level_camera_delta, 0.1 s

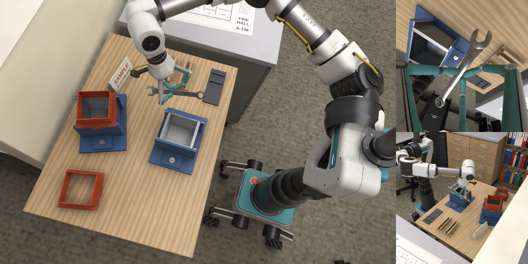R -3 831 455, 26 97 -5, 20 0 98, 9, tips 0 -15 167, 5 6 164, -7 6 164. Base. Camera 987, 9 93 35, 100 -10 0

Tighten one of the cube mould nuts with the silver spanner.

R517501513492477497491t500509495i495494497m505495497 B500500500
